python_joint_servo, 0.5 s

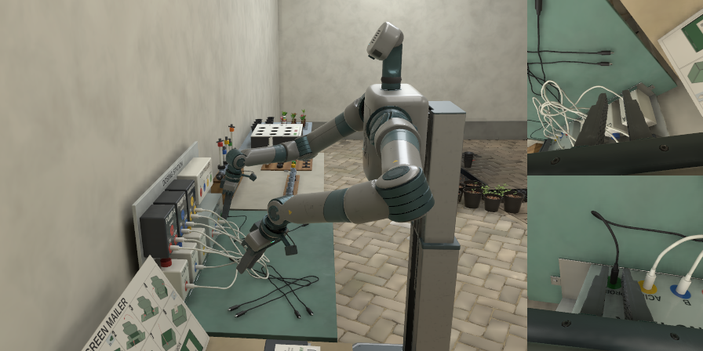R joints 47 37 -55 88 47 -83 40, 686 -287 62, 24 -1 -97, 1 100 -1, 22. L joints 33 89 -56 126 71 -36 7, 495 403 195, 47 -34 -81, 58 82 0, 25. Torso joints 826. Base. Camera 288 1671 887, 11 -94 -31, -99 -11 -3
right.servo_j([0.816, 0.649, -0.953, 1.540, 0.829, -1.456, 0.698])
right.gripper.move(0.022)
left.servo_j([0.569, 1.548, -0.980, 2.203, 1.233, -0.636, 0.117])
left.gripper.move(0.025)
torso.move(0.826)
base.move(0.000, 0.000, 0.000)

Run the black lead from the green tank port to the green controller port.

right.servo_j([0.814, 0.722, -0.954, 1.664, 0.897, -1.472, 0.592])
left.servo_j([0.569, 1.550, -0.980, 2.204, 1.233, -0.635, 0.118])
